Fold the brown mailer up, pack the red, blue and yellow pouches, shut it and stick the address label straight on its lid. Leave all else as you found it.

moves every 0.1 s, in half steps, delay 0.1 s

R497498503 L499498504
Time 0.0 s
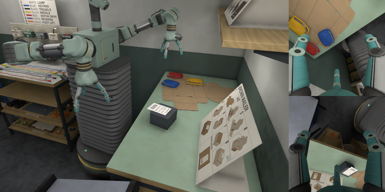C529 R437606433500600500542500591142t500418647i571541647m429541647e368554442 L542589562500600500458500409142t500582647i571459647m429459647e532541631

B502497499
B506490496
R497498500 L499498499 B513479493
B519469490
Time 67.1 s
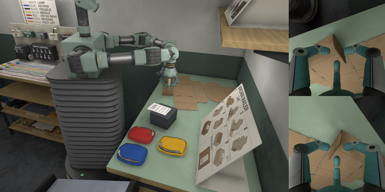C529 R542647540500600500511500599036t500473633i522513633m478513633e507572481 L546647587500600499511501599037t500528633i523487632m477487633e493585634

R497554494i495497500m505497500 L497554506t500496500i496502500m505503500
R497532497t500503500i495497500m505497500 L497532503t500497500i496502500m504503500
R497514497t500503500i495497500m505497500 Lt500497500i496502500m504503500
Rt500504500i495497500m505497500 L499502499t500497500i496502500m505503500
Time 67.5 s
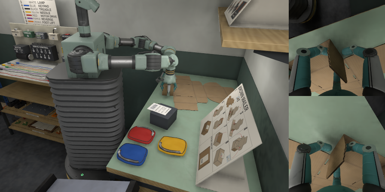C529 R542656540500600500511500599025t500478633i517510633m483510633e507577481 L546655588500600499511501599027t500523633i519489632m482490633e492589634

R497498497t500504500i495497500m505497500 Lt500496500i496502500m505503500
Rt500504500i495497500m505497500 Lt500496500i496503500m505503500
Rt500505500i495497500m505497500 Lt500496500i496503500m505503500
Rt500505500i495497500m505497500 Lt500496500i496503500m505503500
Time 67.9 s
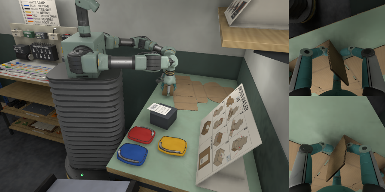C529 R542656540500600500511500599012t500483633i511506633m489506633e507578481 L547656589500600499511501599016t500518633i514492633m488493633e492590634

Rt500505499i495497499m505497499 Lt500495500i496502500m505503500
R497496497t500505500i495497499m505497499 Lt500495500i495502500m505503499
Rt500501499i498498498m502498498 L497496500t500495500i495502500m505503499
Rt500503497i495497495m506497495 Lt500500499i495503500
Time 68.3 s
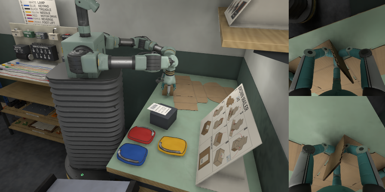C529 R542656540500600500511500599003t500487633i507504634m493504634e507577481 L547656588500600499511501599006t500513633i509495633m493495634e493590634

R497498494t500505495i491495492m509495492 Li495503500
R494498486t500506496i490494492m510494492 L493498490t500496498i497503497m504504496
R490498476t500506496m510494492 L489498480501498501500t500492496i494504494m508505493
R486496466500498500500 L485498470t500490494i492506491m510507490
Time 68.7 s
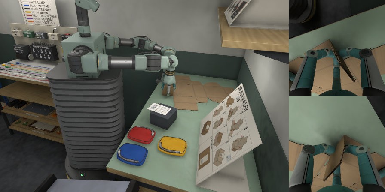C529 R542656540500600500511500599002t500488632i507504633m493504633e508577480 L546656588500600499511501599004t500514633i506495634m494495634e492590634

R485496459 L483496466t500492495i492506492m510507491
R483496458 L483496463
R485498456 L483496463501498499500t500493496
R483498458 L483498463i492507493
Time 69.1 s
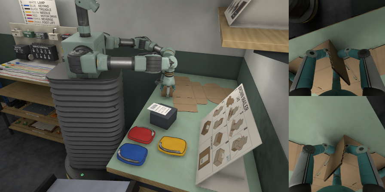C529 R540656534500600500510500599002t500489632i507504633m493504633e508577474 L544656583500600500510500599001t500510632i506495633m495495633e494590632

R483498458499498501500i489494492 L483498463
R485498456 L483496463500498500500
R485496459 L482496465
R489496469 L486496474
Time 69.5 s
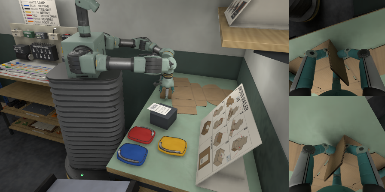C529 R537656527500600500509500600002t500489632i507504633m493504633e507576466 L541656576500600500509500600001t500510632i506495633m495495633e496591629

hold
hold
hold
hold
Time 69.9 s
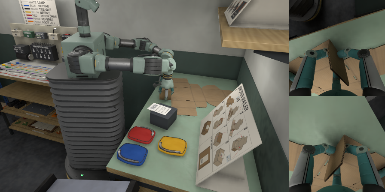C529 R536656525499600500509500600002t500489632i507504633m493504633e507575464 L540656573500600500509500600001t500510632i506495633m495495633e496591628

Rt500503498i495497496m505497496 Lt500497498i496504497m505504496
Rt500500499i499500500m501500500 Lt500501500i499500500m501500500
Rt500498500i501501500m499501500 Lt500502500i501499500m499499500
Rt500497500i503501500m497501500 Lt500503500i503499500m497499500
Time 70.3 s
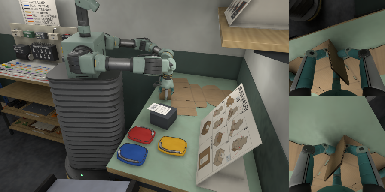C529 R536656524499600500509500600003t500488632i507505634m493505634e507575464 L540656573500600500509500600003t500511633i507494633m494494634e496591628

Rt500496500i504502500m496502500 Lt500503499i503498499m497498499
Rt500493500i509505499m491505499 Lt500507500i507496500m491496500
Rt500485501i515508499m485508499 Lt500515500i514493500m485493499
Rt500484502i516509499m484509499 Lt500516500i516492500m483492499
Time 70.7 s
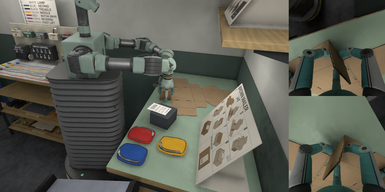C529 R536656524499600500509500600017t500481632i513508633m487508633e507575464 L540656573500600500509500600015t500517632i512491633m488491633e496591629

Rt500490500 Lt500511500
Ri506503500m494503500 Li507497500m493497500
Lt500502501
hold
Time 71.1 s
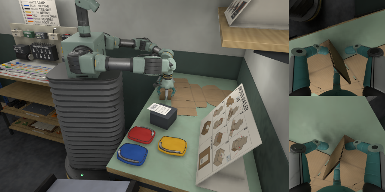C529 R536656524499600500509500600046t500468632i527515632m474515632e507575464 L540656573500600500509500600045t500531633i526485633m474485632e496591628

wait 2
Lt500499499
hold
R497482500 L497490500
R497452500 L496478499
R499422501 L496456499
R500404500 L497434497
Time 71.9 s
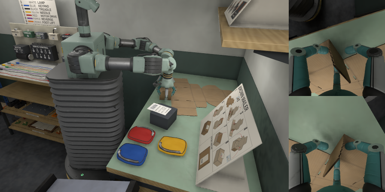C529 R536652524499600500509500600046t500468632i527515632m473515632e507571463 L540654573500600500509500600045t500531632i527484633m473485632e496590629

R511410486501498499500 L500418497500498500500
R533426459504498499500 L506412494
R554452430508500500500 L525424492497500500500
R573476408511500500500 L558446488493500501500
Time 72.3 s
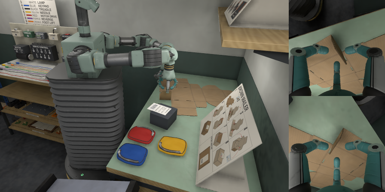C529 R539638521500600501509499600046t500468632i527515632m473515632e505563459 L540641573500600499508501600045t500531632i527484633m473485632e497581628

R581494397513500499500 L589470485487500501500
R584502394513500499500 L606488485484500501500
R581504397511500497500 L610498486486500500500
R575502403511500497500 L603502488487500499500
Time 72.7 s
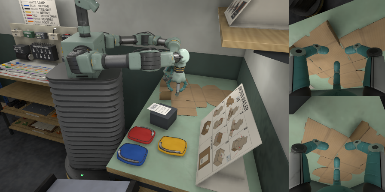C529 R552637507500600508509492599046t500468632i527515632m473515632e504565451 L553636571499600493508507599045t500531632i527484633m473485632e501579622

R565502415510500499500 L591502489489498500500
R541500442 L558500493
R518498473 L528498497496500499500
L504498501
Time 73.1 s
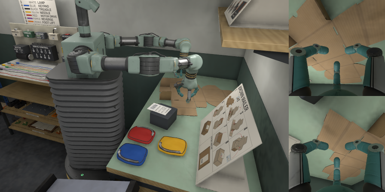C529 R564637492500599514509486599046t500468632i527515632m473515632e503569447 L569637569498599486508514599045t500531632i527484633m473485632e506579607

hold
hold
hold
hold
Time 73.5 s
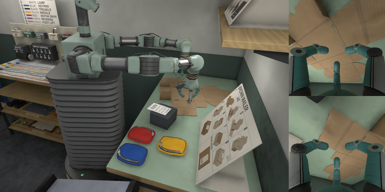C529 R564637491501599514509486599046t500468632i527515632m473515632e503569447 L570637569499599486508514599045t500531632i527484633m473485632e506579606

B503502500
B512507500
R499498501 L499498501 B523514499
R504502504500500500500 B533519499
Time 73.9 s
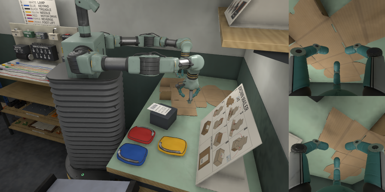C529 R565637492501599514509486599046t500468632i527515632m473515632e505569449 L571636569499599486508514599045t500531632i527484633m473485632e508579607

B539523499
B541524499
B538522499
B531517499
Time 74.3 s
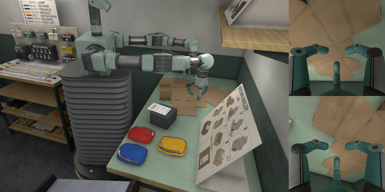C529 R582638501501599514509486599046t500468632i527515632m473515632e520569457 L589638578498599486508514599045t500531632i527484633m473485632e524579615

B520512499
B509505500
hold
hold
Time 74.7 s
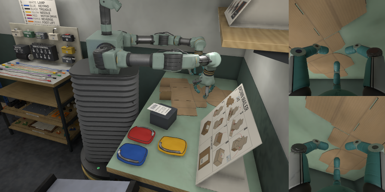C529 R591637506501599514509486599046t500468632i527515632m473515632e529568461 L598637583499599486509515599045t500531632i527484633m473485632e533579622

hold
hold
hold
hold
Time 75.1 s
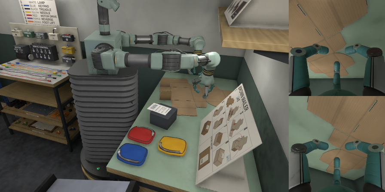C529 R591637505501599514509486599046t500468632i527515632m473515632e529569462 L597637583499599486509514599045t500531632i527484633m473485632e533579620

hold
hold
hold
hold
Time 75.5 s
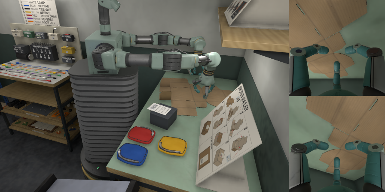C529 R591637505501599514509486599046t500468632i527515632m473515632e529569461 L597637583499599486509514599045t500531632i527484633m473485632e533579621

hold
hold
R496524501 L494524500
R494550503 L494552500
R494572506 L493574499
